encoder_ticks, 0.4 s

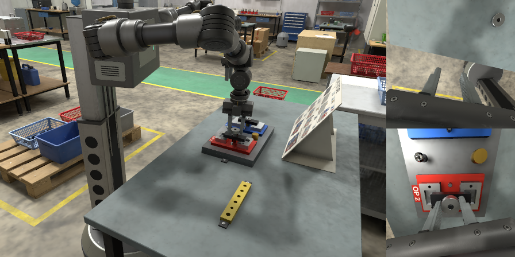R joints 102 13 -121 96 -61 8 -92, 524 -129 944, 0 -1 -100, 99 -10 0, 35. L joints 117 57 -130 111 -70 8 -58, 459 431 1001, 0 0 -100, -31 -95 0, 40. Torso joints 792. Base. Camera 513 -1127 1422, -14 89 -44, 98 17 3
3204,2198,672,3146,1352,2143,1003,35,3380,2699,572,3311,1257,2134,1388,40,792,0,0,2048

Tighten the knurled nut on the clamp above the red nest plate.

3169,2219,745,3140,1284,2118,1543,25,3385,2700,573,3313,1253,2137,1389,40,790,0,0,2048
